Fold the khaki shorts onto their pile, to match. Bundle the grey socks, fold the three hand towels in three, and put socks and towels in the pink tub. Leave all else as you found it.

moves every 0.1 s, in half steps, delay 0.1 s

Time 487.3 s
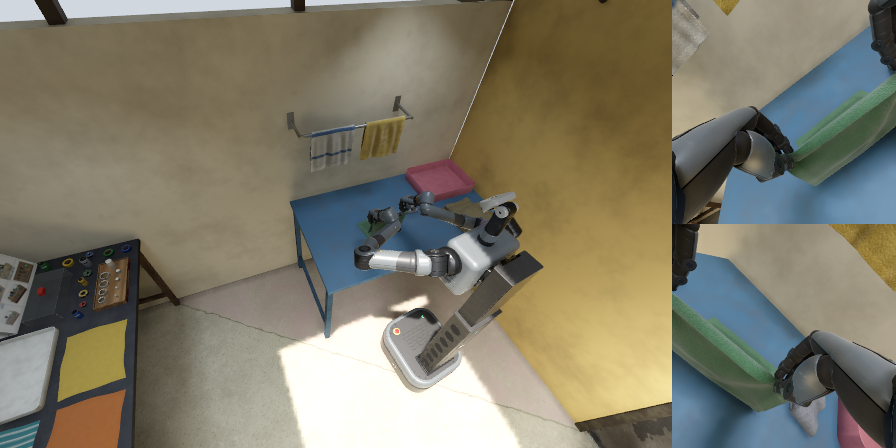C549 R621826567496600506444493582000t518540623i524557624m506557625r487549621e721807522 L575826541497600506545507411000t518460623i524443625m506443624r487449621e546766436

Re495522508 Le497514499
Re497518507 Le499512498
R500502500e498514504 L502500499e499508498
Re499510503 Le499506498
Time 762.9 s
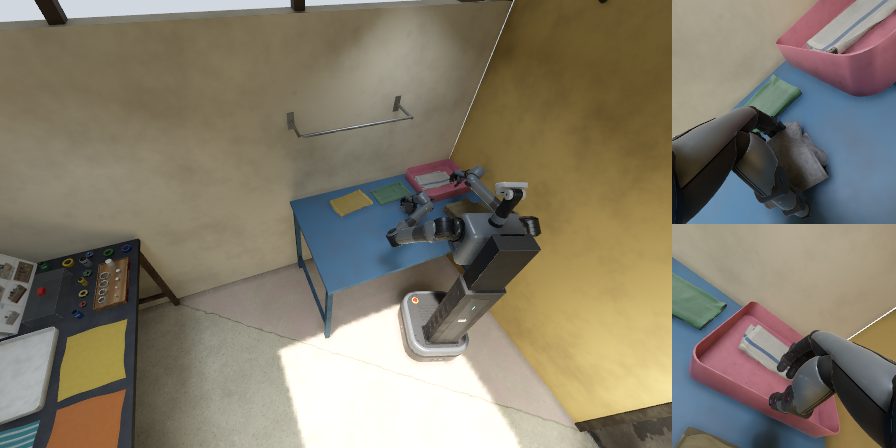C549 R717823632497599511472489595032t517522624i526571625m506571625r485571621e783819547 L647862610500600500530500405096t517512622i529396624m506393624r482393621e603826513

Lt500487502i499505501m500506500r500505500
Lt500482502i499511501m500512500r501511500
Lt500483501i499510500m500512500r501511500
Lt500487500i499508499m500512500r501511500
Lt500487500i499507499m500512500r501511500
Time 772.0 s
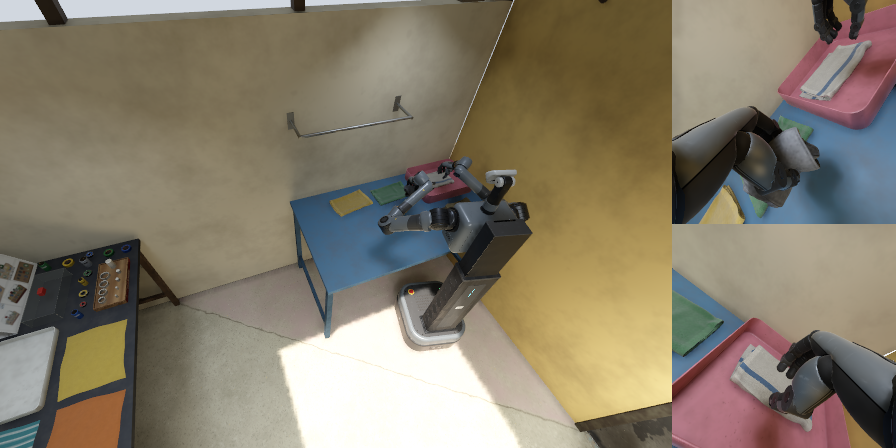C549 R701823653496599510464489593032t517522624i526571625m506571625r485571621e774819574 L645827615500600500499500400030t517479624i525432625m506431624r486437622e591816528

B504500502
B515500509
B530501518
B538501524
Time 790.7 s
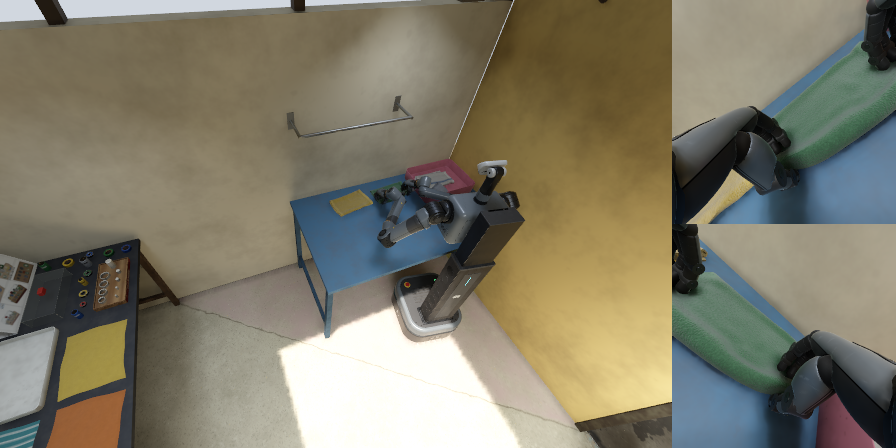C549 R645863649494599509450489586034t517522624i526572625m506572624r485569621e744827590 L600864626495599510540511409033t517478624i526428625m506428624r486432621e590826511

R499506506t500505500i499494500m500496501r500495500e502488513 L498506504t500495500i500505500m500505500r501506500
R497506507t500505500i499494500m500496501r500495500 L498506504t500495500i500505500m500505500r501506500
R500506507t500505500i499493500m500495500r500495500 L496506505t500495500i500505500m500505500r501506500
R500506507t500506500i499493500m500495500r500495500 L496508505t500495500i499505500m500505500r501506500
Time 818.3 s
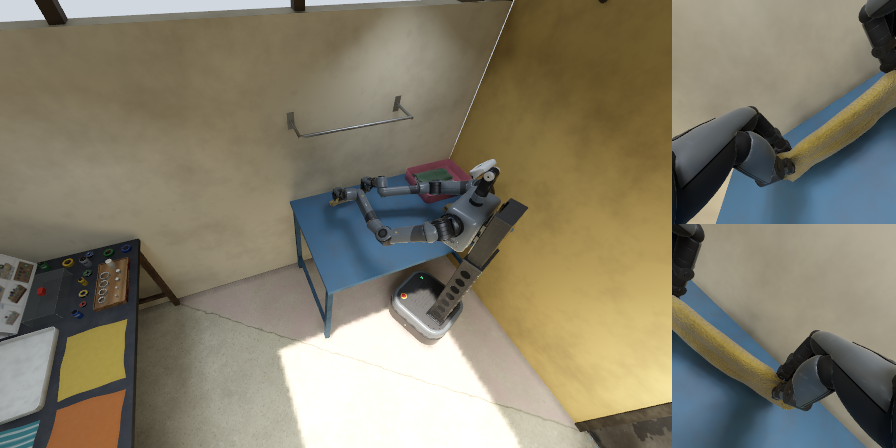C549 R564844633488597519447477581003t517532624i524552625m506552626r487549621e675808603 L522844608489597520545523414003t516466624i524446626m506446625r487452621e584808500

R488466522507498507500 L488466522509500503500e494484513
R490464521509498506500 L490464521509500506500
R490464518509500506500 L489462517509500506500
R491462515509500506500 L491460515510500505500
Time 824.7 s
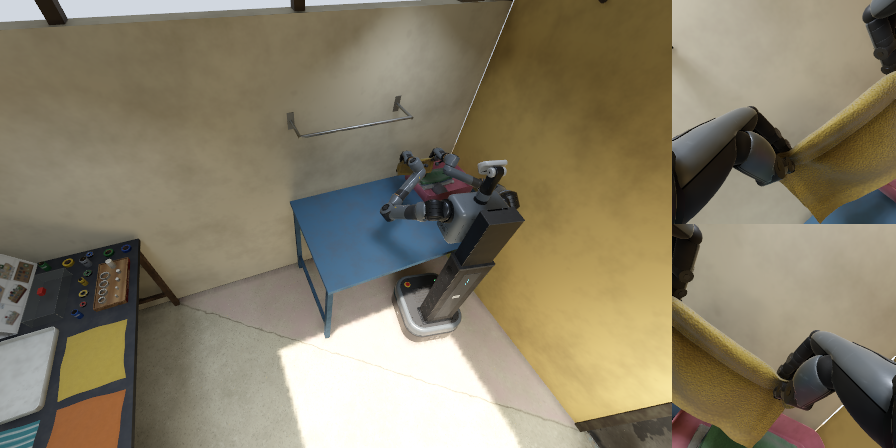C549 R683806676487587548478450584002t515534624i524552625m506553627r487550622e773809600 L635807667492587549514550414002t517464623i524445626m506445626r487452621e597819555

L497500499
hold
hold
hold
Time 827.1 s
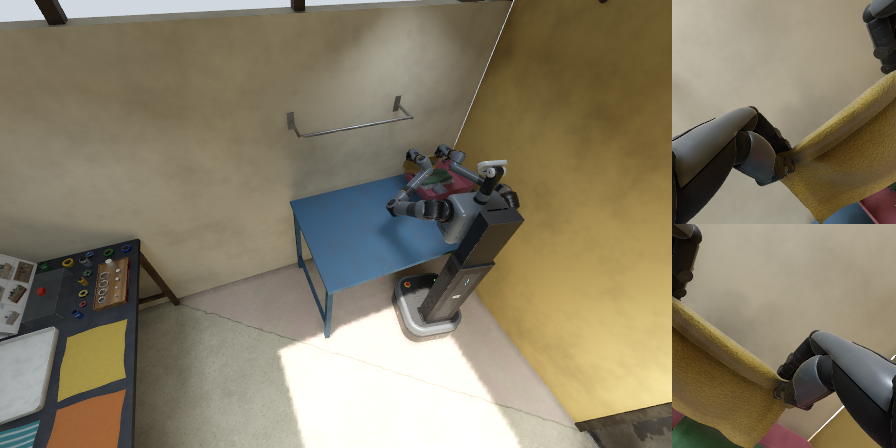C549 R696807689484585550473447581002t515534624i524552625m506553627r487550622e782808597 L649808676489585551518552417002t516464623i524445626m506445626r487452621e609819566

R538502533504496502500 L539502527503496501500
R539502534503496501500 L539504527504498499500
R540502536503498501500 L540504529506498501500
R540504536504498502500 L541504530504498502500e532484527
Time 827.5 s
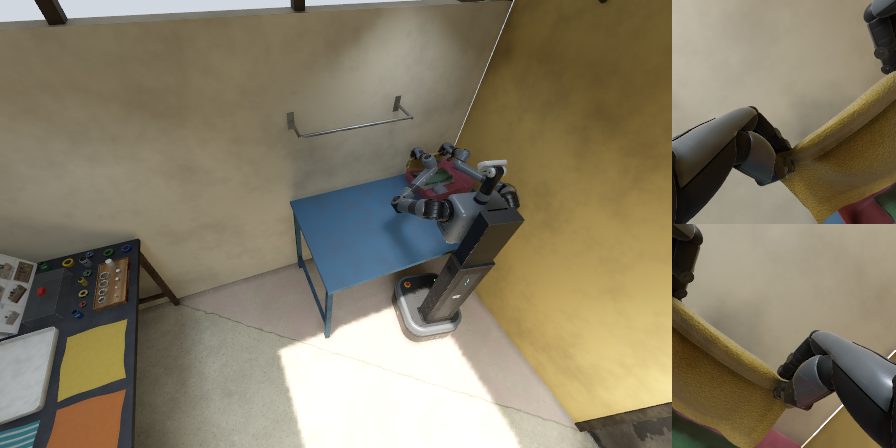C549 R704807696481584551471446579002t515534624i524552625m506553627r487550622e787805596 L658808682487584553520554419002t516464623i524445626m506445626r487452621e616817572

R543506537504498502500 L542504532503498501500
R543506537503496501500 L542504532503498501500
R542506535503496501500 L541506530504498502500
R538506533504498502500 L539508530506498501500
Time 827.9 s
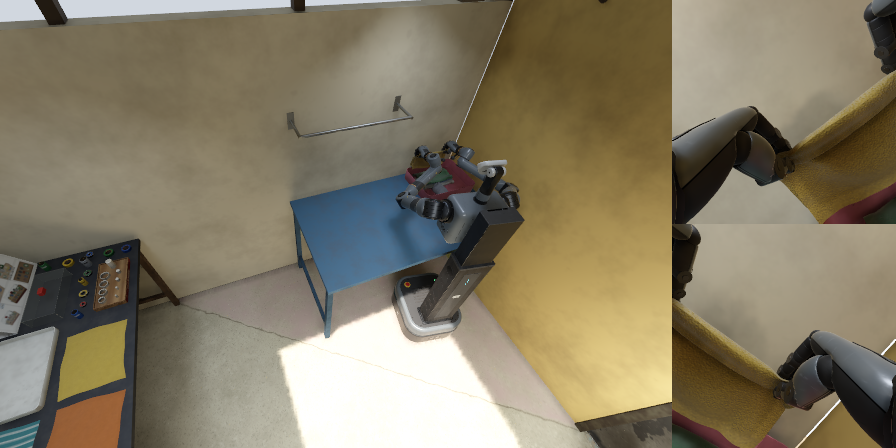C549 R713809705479583552470444577002t515534624i524552625m506553627r487550622e789803595 L667809689485583554521556420002t516464623i524445626m506445626r487452621e625814578

R532508531504498502500 L532512527504498499500
R526514529503498501500 L527514523503498501500
R521524525506498501500 L521522522506498501500e516484513
R516532521507498503500 L516532518506498501500e503482512
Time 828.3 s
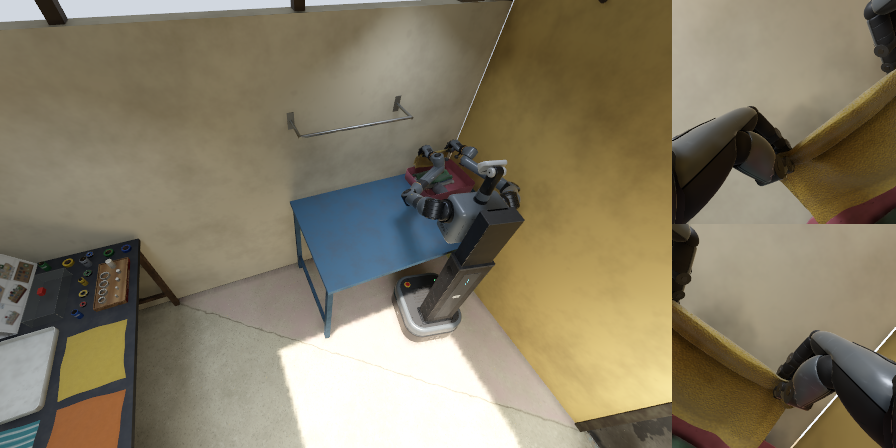C549 R720811712478581554469442575002t515534624i524552625m506553627r487550622e790802595 L674812696484581556522558422002t516464623i524445626m506445626r487452621e633811582

R510534515m500483490 L509534513506498501500e503492505
R507528510503500501500 L505528508
R502514503 L502514503
R500502500503500501500 L500504500
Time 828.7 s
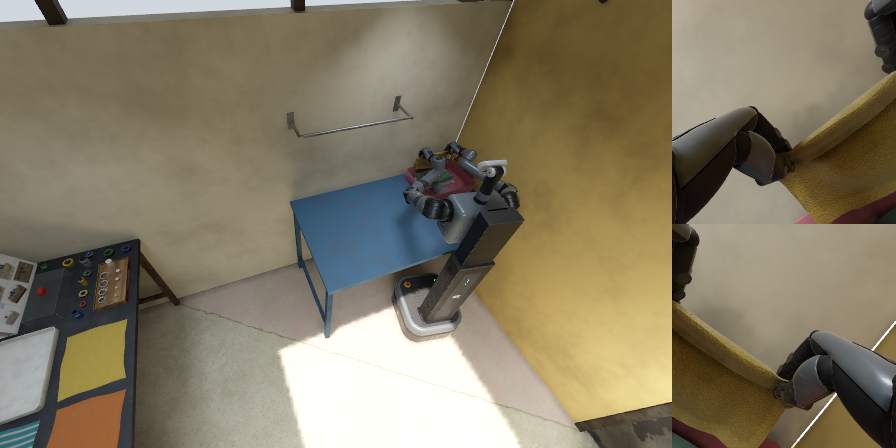C549 R723818716476579556469439573002t515534624i524552625m506553627r487550622e788806595 L677819699482579559523561424002t516464623i524445626m506445626r487451621e634809583

R499498498
hold
hold
hold
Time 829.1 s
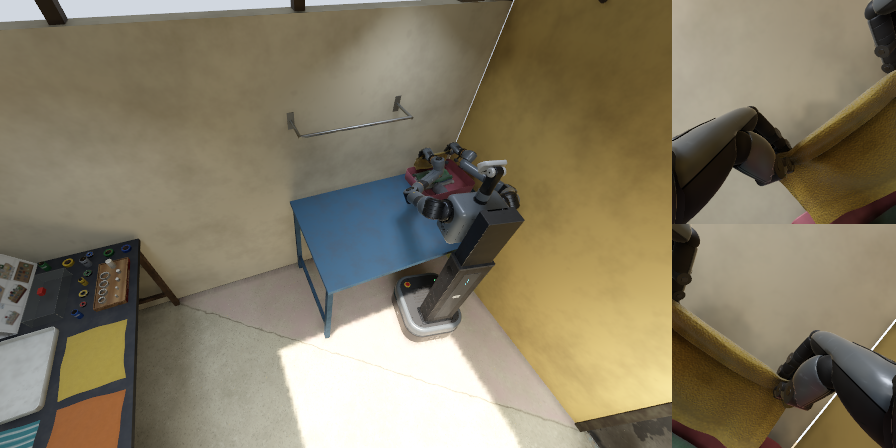C549 R723818716476579557469438573002t515534624i524552625m506554627r487550622e787806594 L677819699482579559523561424002t516464623i524445626m506445626r487451621e634809583

R500506500 L499506498
R500514500 L499514498
R499524503 L498522501
R501530504 L498528504
R499532506 L499532506
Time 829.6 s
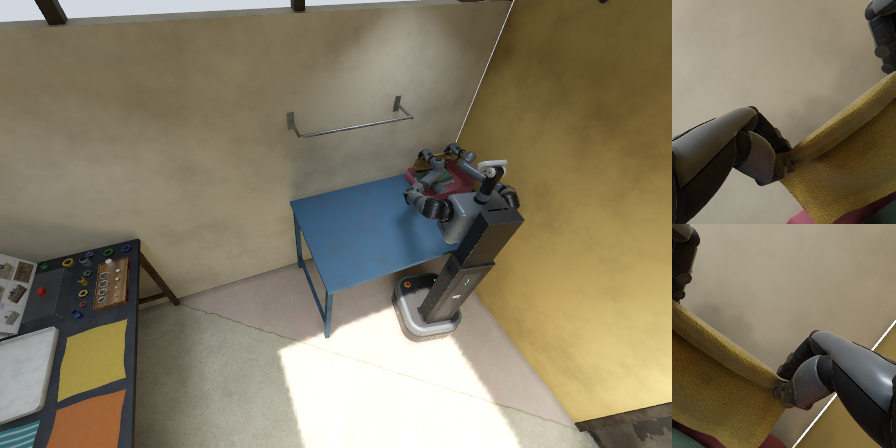C549 R722821716476579557469438573002t515534624i524552625m506554627r487550622e786808594 L677822699482579559523561424002t516464623i524445626m506445626r487451621e635810583

R499528506 L499532506
R502524496500500500500 L499526496
R506520484499500498500 L504520483
R510516475497500499500 L507516474497500499500
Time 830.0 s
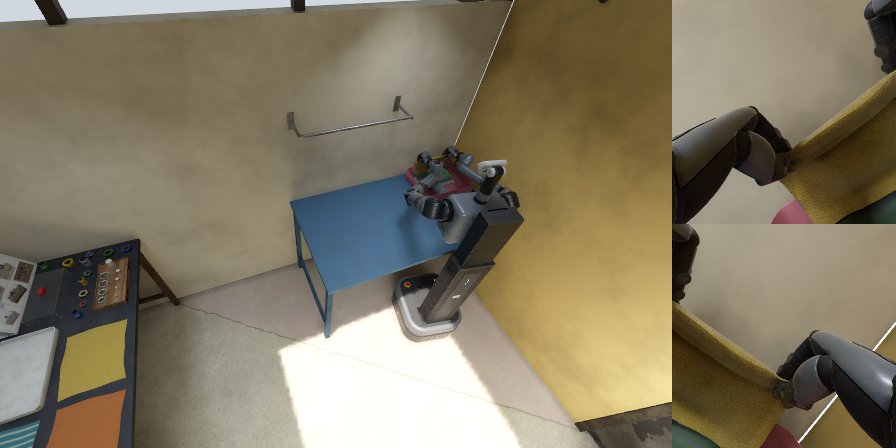C549 R722828717476579556469439573002t515534624i524552625m506554627r487550622e784811593 L677829700482579559523561424002t516464623i524445626m506445626r487451621e636812582

R511514469497500499500 L509514470
R509518470 L510514472497500499500
R510516475496500498500 L509516473497500499500
R510516475 L510516475496500498500e492510491
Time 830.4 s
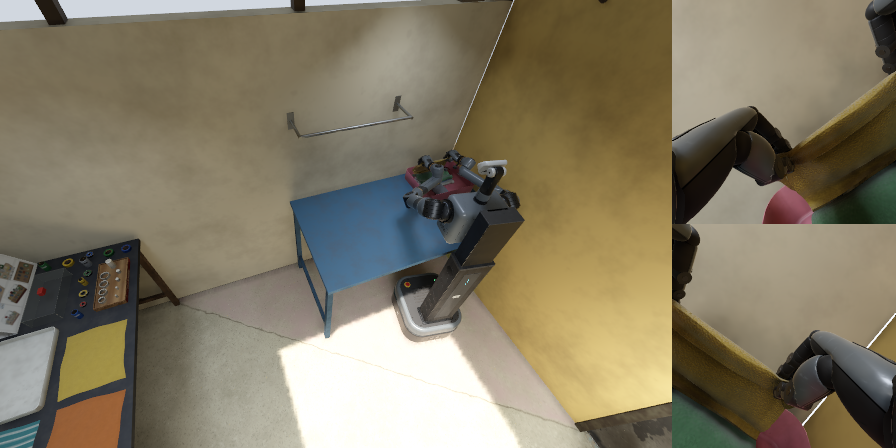C549 R724832710477580555469440574002t515534624i524552625m506553627r487550622e788814589 L679832694483580557523560423002t516464623i524445626m506445626r487451621e634815579

R510516475496500498500 L510518475494500499500
R510516475496500498500 L507516474
R508516476496500498500 L509516473497500499500
R508518476496500498500 L508518476496500498500
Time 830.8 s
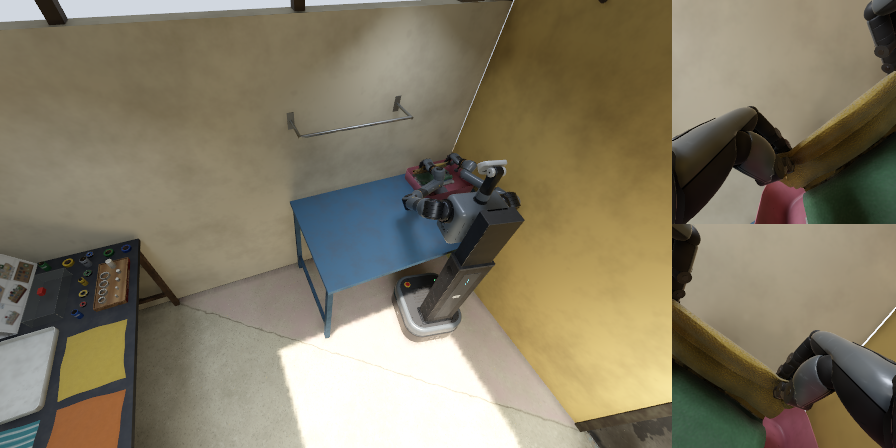C549 R727836705478582553468443576002t515534624i524552625m506553627r487550622e792815585 L681836688483582555524557422002t516464623i524445626m506445626r487451621e633818577

R508518476496498498500e519496485 L508518476494500499500
R508520476496498498500e519496485 L508518476
R508518476497500499500e516500485 L508520476496500501500
R509520477494500499500e513502484 L507520478494500499500
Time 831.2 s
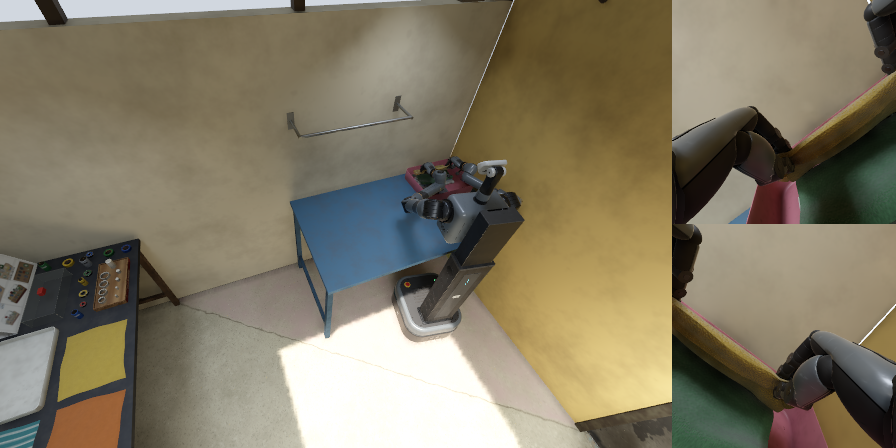C549 R729840700479584550467446577002t515534624i524552625m506553627r487550622e795815581 L683840683484584552525555420002t516464623i524445626m506445626r487451621e633821574

R507520478e512502485 L509520477
R507522478496500498500 L509520477496500498500
R507522478 L507522478
R507522478497500499500 L506524480497500499500
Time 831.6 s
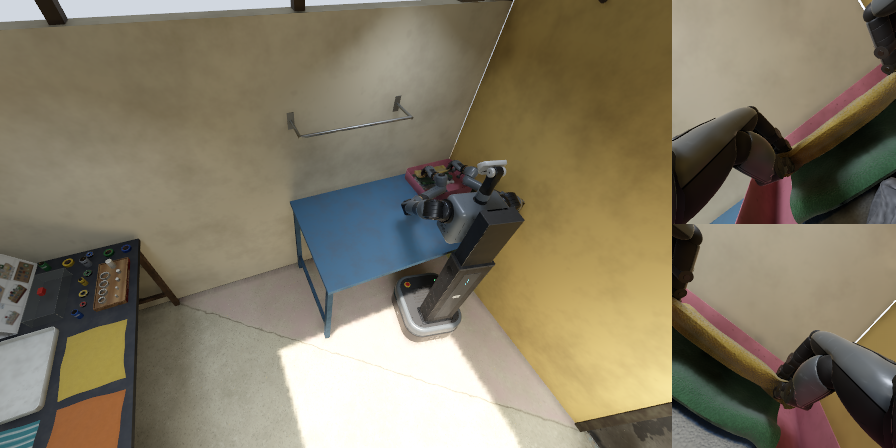C549 R730845695480586548466448579002t515534624i524552625m506553627r487550622e798816578 L685845678485586550525552418002t516464623i524445626m506445626r487451621e633824572

R506522480497500499500 L506522480497500499500
R506518484 L506518484
R504514488 L504514488
hold
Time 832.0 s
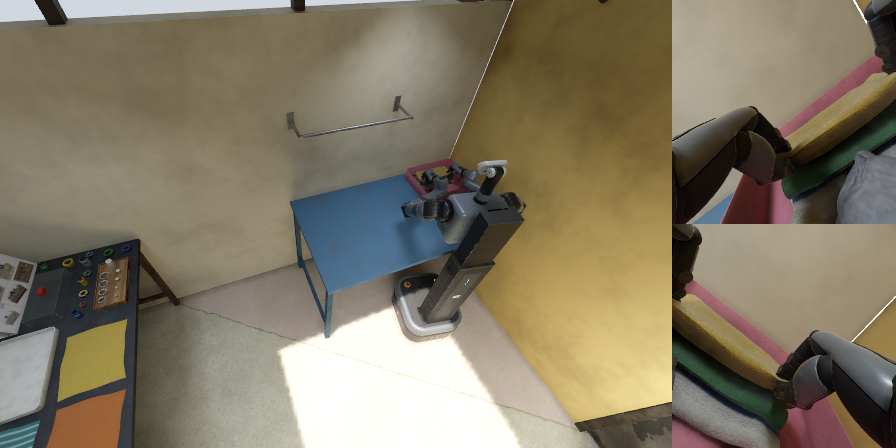C549 R732849690480586546466450580002t515534624i524552625m506553627r487550622e799818574 L686850674486587548526550417002t516464623i524445626m506445626r487451621e633826569

hold
hold
R500500500 L500500500
hold
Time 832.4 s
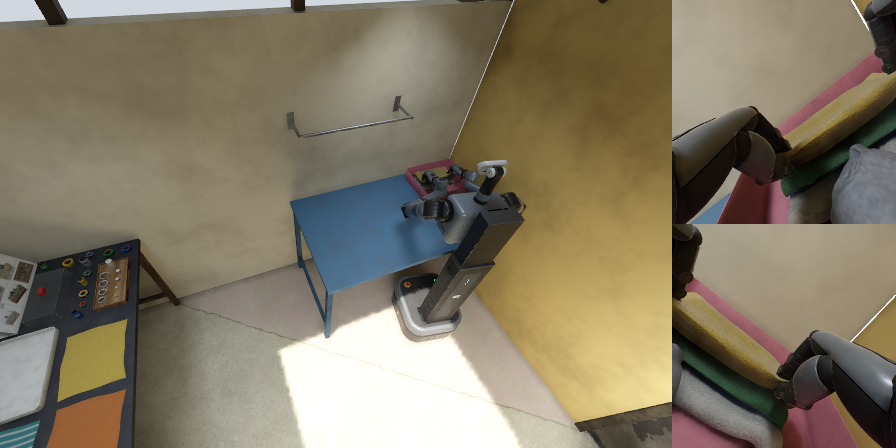C549 R732850690480586546466450580002t515534624i524552625m506553627r487550622e799818573 L687851673486587548526550417002t516464623i524445626m506445625r487451621e633827569

Rt507543479 Lt507460479
R501498497499502498500t506534485i498481491m500490494r500503500 L499498496498502501500t505469486i498521491m500509495r500496500
R502498492497504499500t503509497i500502499m500509499r499515501 L502498492497502499500t502494497i500500498m500493499r498482502
R503496491497504499500t502487499i502520500m500521498r498524500 L502498492497502499500t501516501i502481499m500484500r498474500
R503496491497504499500t502480500i502524499 L503496491t501522500i502479499m500480499r498479500
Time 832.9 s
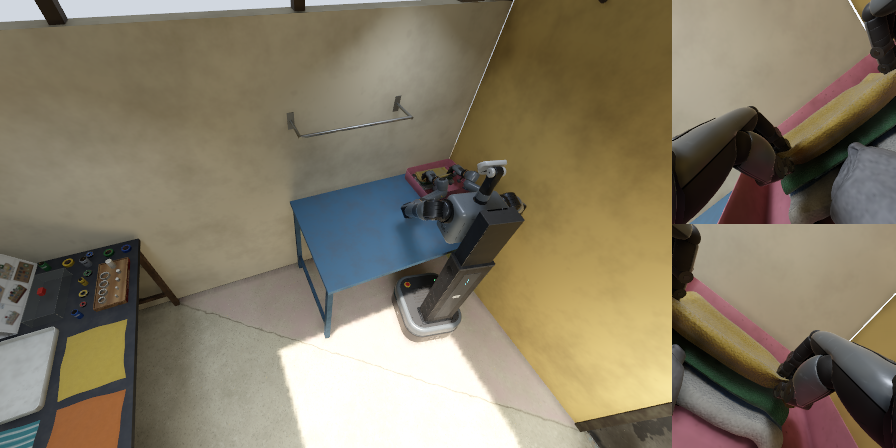C549 R732850689481587546468451581007t516535624i524556626m506559626r486559622e799818573 L687851672486587547525549416006t516465623i524442626m506441625r486441623e632827569

R502496489497504499500t501478500i502523498m500517498r499510499 L503496491497502499500t500523500i502478498m500482499r499490498
R502498489497506499500t500488500i501511499m500508499r499507499 L503498491t500511499i501490499m500491499r499494499e491498501
R502498492497506499500t500497500i500502500m500503500 L503498491497502499500t500502500i500498500e491498501
R502498492497504499500t500501500 L503496491t500498500i500502500e495500496
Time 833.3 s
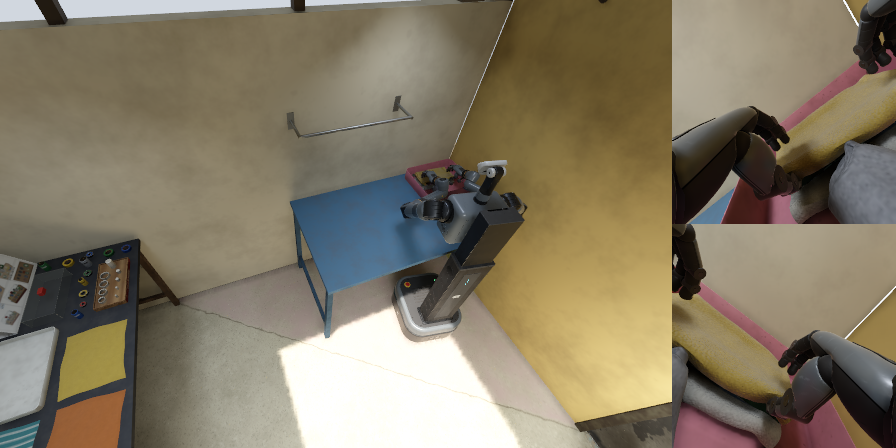C549 R733849686484588545471453583048t517514624i527580624m506578624r485575621e800819571 L688850670487588546524548415048t517486623i527421624m506422624r485424621e631827568

R503498491499504498500 L502496492497502499500m500501500
R502498489499506498500 L502496492497502499500
R501498490497506499500 L503496491497502499500
R502496492497504499500 L503498491497502499500
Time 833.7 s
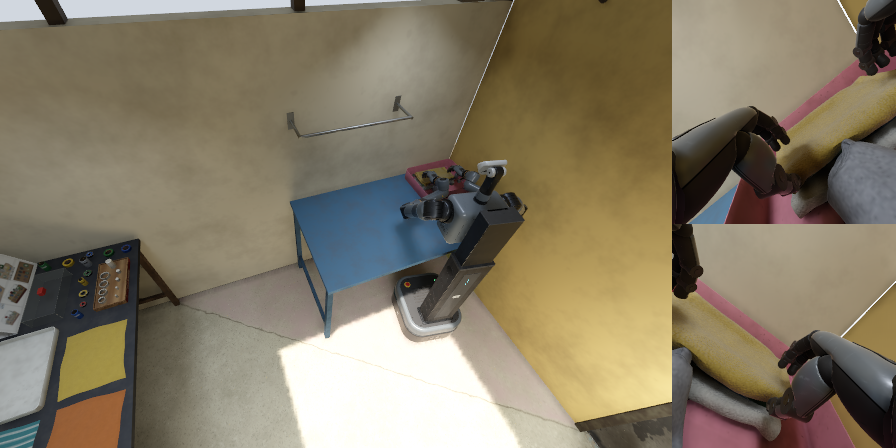C549 R734849684486589544474454585046t517515624i526578625m506578625r485578621e800819570 L688849668488589544523546414045t517484623i526423624m506422624r485423621e631827568

R503496491497504499500 L502498492497502499500
R503496491497506499500 L502496492497502499500
R502496492497506499500 L503496491
R502498492497504499500 L503498491499502498500
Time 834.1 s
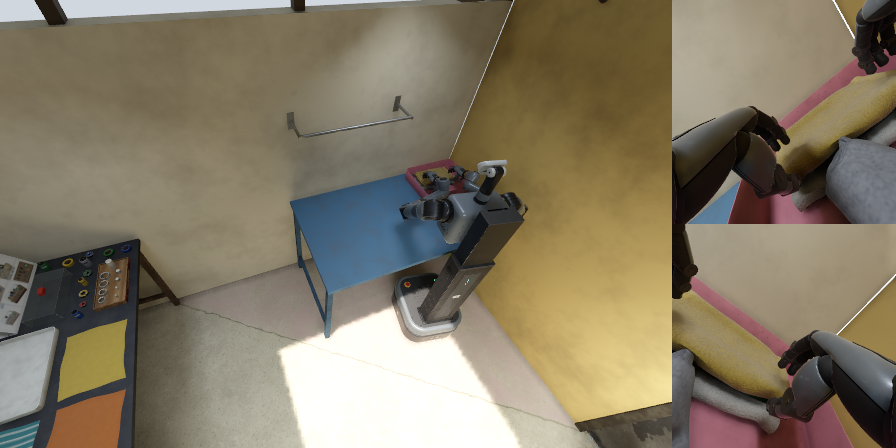C549 R735848682488590543477456587046t517515624i526578625m506578625r485578621e801819569 L689849666489590543522544413045t517484623i526423624m506423624r485423621e630828567

R503498491497504499500 L503498491497504499500
R503498491497504499500 L503498491
R501498494499504498500 L503498493
L501498497499500498500
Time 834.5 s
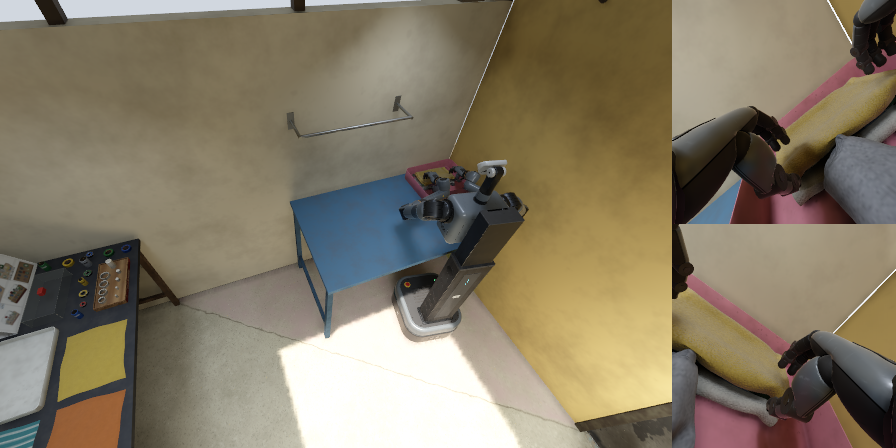C549 R736848681490591541479458588046t517515624i526578625m506578625r485578621e801819568 L690848664490590542520543412045t517484623i526423624m506423624r485423621e629828566

R499500498
hold
hold
hold
R497484502t500496500i500504500m500505500r500505500 L498484501t500505500i500495500m500495500r500495500
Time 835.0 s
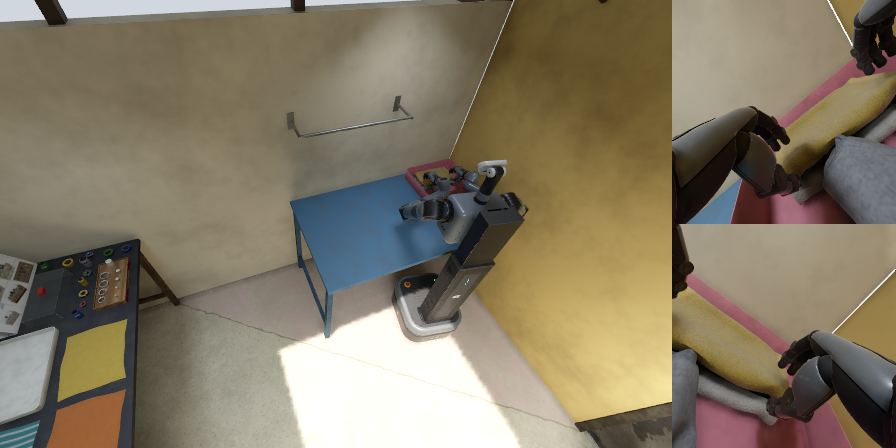C549 R735848680490591541480458588046t517515624i526578625m506578625r485578621e801820568 L690848664491591541521542412045t517484623i526423624m506423624r485423621e629828566

R491466504t500490500i501510500m500510500r499510500 L495466503t500510500i501489500m500489500r499489500
R485448503497500499500t500485500i501515500m500515500r499515500 L489448505498500501500t500515500i501485500m500485500r499485500
R481440500t500483500i502517500m500517500r499516500 L485440503497500499500t500517500i502483500m500483500r498483500
R477446498497500499500t500483499i502517499m500518500r499516500 L480446499497500499500t500518499i501486500m500482500r499486500e486486511
